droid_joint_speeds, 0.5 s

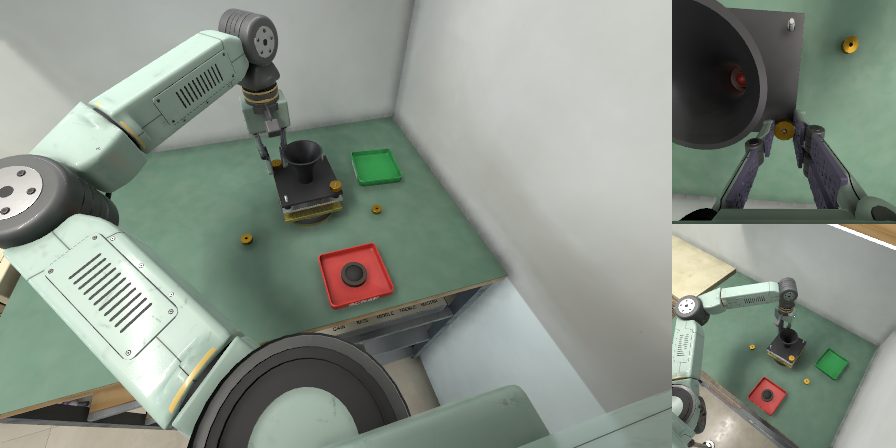R joints -46 102 80 94 77 99 125, 748 -18 117, 0 0 -100, -10 100 0, 24. Torso joints 597. Base. Head -15 52. Camera 228 -20 520, 60 -16 -79, -26 -96 0

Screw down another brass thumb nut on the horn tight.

[0.01, -0.02, -0.01, -0.01, 0.01, 0.03, 0.65, 0.88, 0.000, 0.000, 0.000, 0.000, 0.00, 0.00]
